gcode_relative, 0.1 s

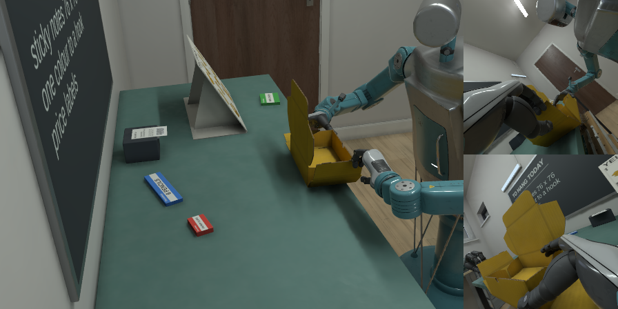R 484 -93 871, -3 97 -25, 95 10 28, 96, tips 15 -8 123, 21 105 124, 4 107 125. L 470 219 912, 10 -76 -65, -8 64 -76, 23, tips 15 -28 124, 21 -66 125, 4 -66 125. Base. Camera 940 1329 1582, -11 -88 -46, -99 15 -6

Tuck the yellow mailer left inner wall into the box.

T1 G91 G1 X0.0 Y0.0 Z0.0 A0.0 B0.0 C0.0 S84.2
T1 M100 (middle) 0.1 -1.0 0.1
T2 G91 G1 X-0.3 Y1.4 Z-9.0 A-1.4 B-0.1 C0.0 S23.6
